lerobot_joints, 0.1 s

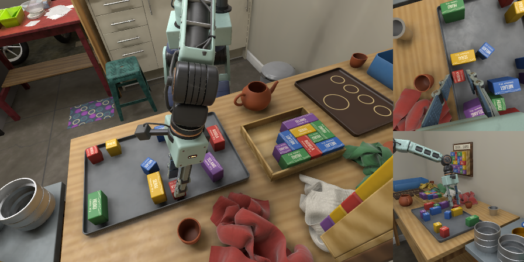R joints -11 63 -16 52 0 61 71, 725 -27 869, 10 -24 -96, -93 -38 0, 44. Torso joints 335. Camera 982 67 1352, -65 -7 -75, -2 100 -8
{"j1.pos": -10.6, "j2.pos": 62.9, "j3.pos": -16.4, "j4.pos": 51.8, "j5.pos": 0.0, "j6.pos": 61.2, "j7.pos": 71.4, "grip.pos": 32, "t1.pos": 335.0}

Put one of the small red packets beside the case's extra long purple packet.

{"j1.pos": -10.3, "j2.pos": 64.0, "j3.pos": -16.2, "j4.pos": 50.9, "j5.pos": 0.1, "j6.pos": 61.4, "j7.pos": 71.4, "grip.pos": 32, "t1.pos": 335.1}
